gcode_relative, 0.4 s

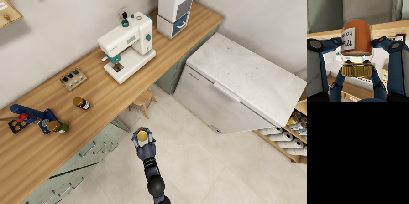R 334 37 1013, 91 10 -40, 20 73 65, 63, tips 0 -53 146, 47 1 146, 3 27 143, -28 -2 144. Base. Head -13 68. Camera 255 -13 1654, 36 -9 -93, -23 -97 0

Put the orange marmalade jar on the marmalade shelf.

G91 G1 X0.0 Y0.0 Z0.0 A0.0 B0.0 C0.0 S47.8
M100 (ring) 0.0 -1.0 1.0
M100 (base) -25.5 -123.5 -13.5
